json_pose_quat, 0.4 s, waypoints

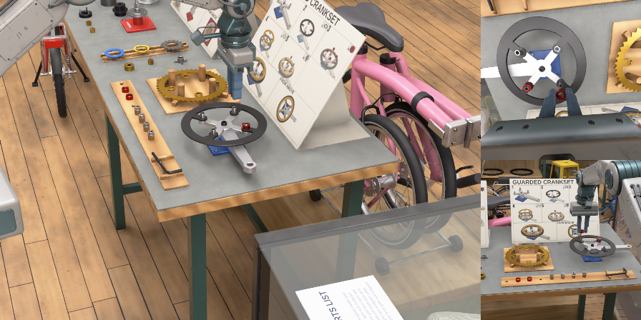R 706 -29 114, 0 0 -100, 14 99 0, 18. Base. Camera -69 -1473 985, 40 74 -54, 88 -47 1
{"arm": {"position": [0.706, -0.029, 0.114], "rotation": [0.001, 0.069, 0.998, -0.002], "gripper": 0.018}, "base": [0.000, 0.000, 0.000]}

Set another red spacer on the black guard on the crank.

{"arm": {"position": [0.704, -0.029, 0.098], "gripper": 0.000}}
